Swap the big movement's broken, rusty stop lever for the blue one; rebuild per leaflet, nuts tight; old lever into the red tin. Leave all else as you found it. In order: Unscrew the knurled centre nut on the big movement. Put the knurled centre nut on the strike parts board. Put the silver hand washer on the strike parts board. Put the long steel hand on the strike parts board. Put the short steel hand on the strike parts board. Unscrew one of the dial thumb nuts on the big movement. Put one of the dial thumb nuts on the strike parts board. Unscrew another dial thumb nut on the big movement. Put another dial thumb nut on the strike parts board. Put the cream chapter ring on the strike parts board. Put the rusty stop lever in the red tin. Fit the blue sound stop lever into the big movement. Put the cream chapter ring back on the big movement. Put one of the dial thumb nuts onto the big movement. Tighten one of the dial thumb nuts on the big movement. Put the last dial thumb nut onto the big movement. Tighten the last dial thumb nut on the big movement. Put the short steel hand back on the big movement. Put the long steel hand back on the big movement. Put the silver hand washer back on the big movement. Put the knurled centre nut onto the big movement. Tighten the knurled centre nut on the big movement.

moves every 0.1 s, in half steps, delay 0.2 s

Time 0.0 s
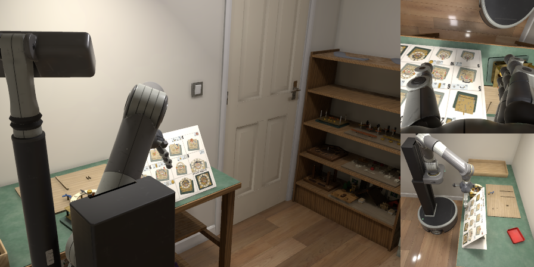C520 R457657583500600500425500434152t500408676i530590678m500590678r470590678e468564488

hold
Ri500503499r500503499
Ri500513494r500513494
Ri500520490r500520490
Ri500528483r500528483
Ri500521485r500521485
Ri500511491r500511491
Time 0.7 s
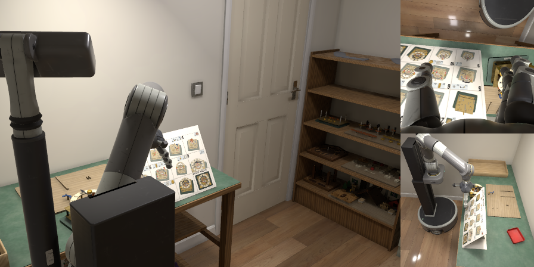C520 R457657583500600500425500434152t500408676i530606671m500590678r470606671e468564487

Ri500505496r500505496
Ri500503497r500503497
hold
R500496500i500505496r500505496
R500488500i500507494r500507494e500488500
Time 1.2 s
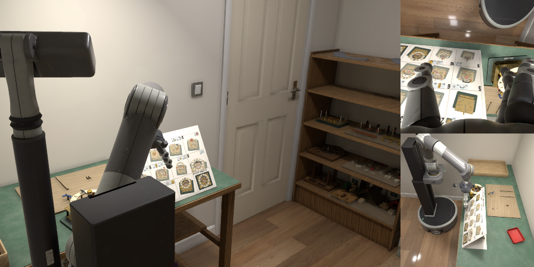C520 R457657583500600500425500434152t500407676i530619662m500590678r470619662e468564488

R500476500e500474500
R500464500e500464500
R500456500i500503497r500503497e499460498
R500450500i500502498r500502498e499458498
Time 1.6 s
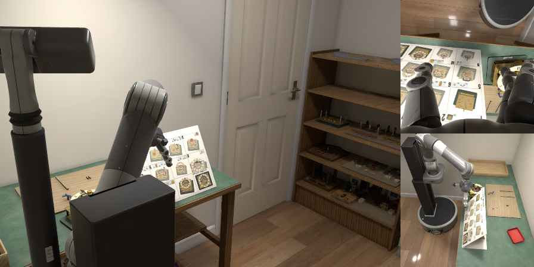C520 R457654583500600500425500434152t500407676i530622659m500590678r470622659e468561487

R500454500e500458500
R500456500i500503497r500503497e500458500
R500458500e500460500
R500462500e500460500
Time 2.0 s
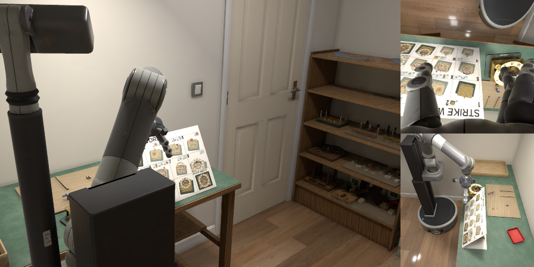C520 R457644583500600500425500434152t500407676i530623659m500590678r470623659e468552487

R500462500e500460500
R500460500e500460500
R500458500e500460500
R500460500e500460500
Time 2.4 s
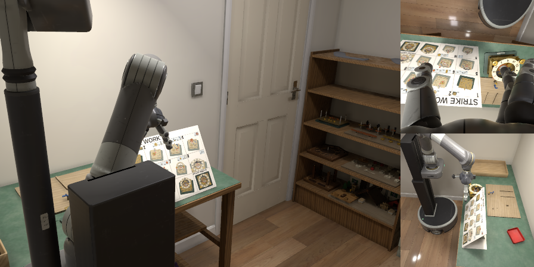C520 R457635583500600500425500434152t500407676i530622659m500590678r470622659e468543487

R500462500e500460500
R500462500e500460500
R498460500e500460500
R498460500e500460500
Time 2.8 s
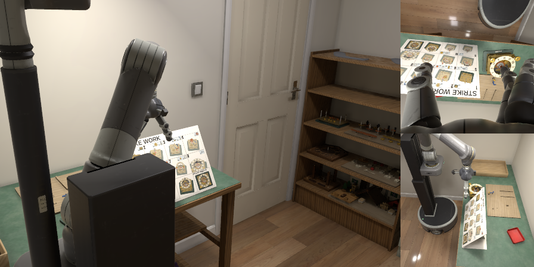C520 R457626583500600500425500434152t500407676i530622659m500590678r470622659e468534487

R500462500e502460500
R500470500e503460503
R500482500e503472503
R500492498
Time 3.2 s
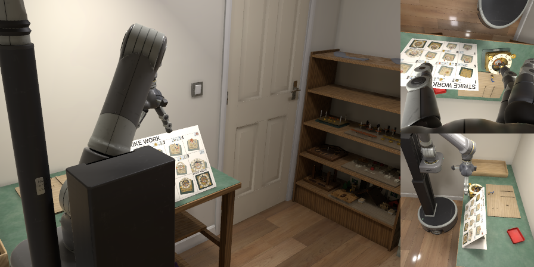C520 R457617583500600500425500434152t500407676i530622659m500590678r470622659e468525487

hold
R500498500
hold
hold
